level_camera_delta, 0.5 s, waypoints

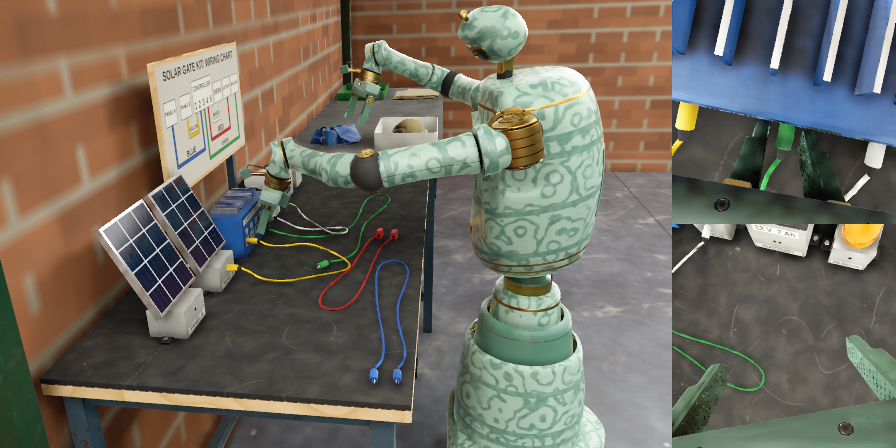R 44 385 1903, -37 92 -12, -31 0 95, 110. L -215 577 1488, -34 94 6, 16 0 99, 28. Base. Camera 1465, -1 36 93, 100 4 0

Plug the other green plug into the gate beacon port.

R500500500 L508458486500502500500
